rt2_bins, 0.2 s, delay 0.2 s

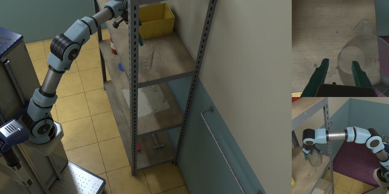R 751 -378 1313, 15 -31 -94, -80 -60 7, 43. Camera -356 -928 2403, 56 26 -79, 45 -89 3

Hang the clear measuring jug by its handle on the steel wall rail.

0 129 127 121 127 127 130 178
